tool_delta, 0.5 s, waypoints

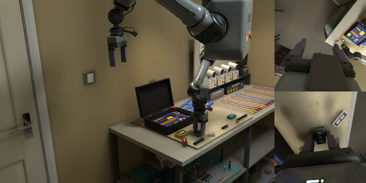R 346 767 1604, 0 100 0, 67 0 -74, 43. L -99 258 1334, 0 100 0, 44 0 90, 94. Base. Camera 803, -1 29 96, 100 4 0

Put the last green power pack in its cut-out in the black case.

R500498489500500500479 B500500500
